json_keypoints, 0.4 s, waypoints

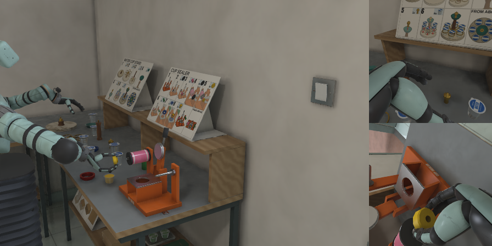R 469 -318 153, 95 -27 13, 1 -40 -92, 31, tips 13 16 104, 18 60 105, 3 59 105. L 490 264 252, 46 -54 -70, -77 -64 0, 76, tips 13 5 104, 18 -83 106, 3 -84 105. Base. Camera -50 -1712 731, 51 81 -27, 85 -53 0
{"right": {"points": [355.1, -285.0, 137.6, 469.2, -307.7, 176.4, 469.8, -327.8, 130.0], "thumb": [12.7, 16.2, 104.4], "index": [17.6, 59.8, 105.1], "middle": [2.9, 58.8, 105.0]}, "left": {"points": [434.8, 328.9, 337.0, 452.9, 232.8, 252.3, 526.7, 295.0, 252.6], "thumb": [12.6, 5.5, 104.3], "index": [18.1, -83.4, 105.5], "middle": [3.1, -83.8, 105.1]}, "base": [0.0, 0.0, 0.000]}

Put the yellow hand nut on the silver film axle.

{"right": {"points": [351.5, -304.5, 142.0, 470.4, -309.2, 165.5, 469.8, -331.2, 137.6], "thumb": [13.9, 32.2, 100.6], "index": [17.1, 49.1, 102.4], "middle": [3.4, 54.6, 104.3]}, "left": {"points": [434.7, 329.1, 337.0, 452.7, 233.0, 252.4, 526.6, 295.2, 252.6], "middle": [3.2, -84.1, 105.1]}, "base": [0.0, 0.2, 0.000]}
